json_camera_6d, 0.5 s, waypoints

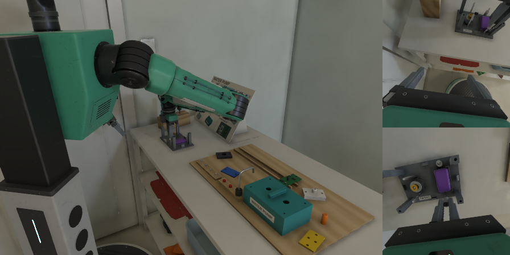R -105 37 1282, 3 92 39, 46 33 -82, 13. L -364 8 1302, 49 67 56, 46 34 -82, 110. Base. Camera 610, -3 -92 -40
{"right": {"position": [-0.105, 0.037, 1.282], "rotation": [0.885, -0.208, 0.416, 0.464, 0.334, -0.821], "gripper": 0.013}, "left": {"position": [-0.364, 0.008, 1.302], "rotation": [0.741, -0.657, 0.139, 0.459, 0.344, -0.819], "gripper": 0.110}, "base": [0.000, 0.000, 0.000]}

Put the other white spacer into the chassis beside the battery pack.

{"right": {"position": [-0.106, 0.049, 1.287], "rotation": [0.886, -0.202, 0.418, 0.464, 0.335, -0.820], "gripper": 0.000}, "left": {"position": [-0.364, 0.008, 1.301], "rotation": [0.741, -0.657, 0.140, 0.459, 0.344, -0.819], "gripper": 0.110}, "base": [0.000, 0.000, 0.000]}
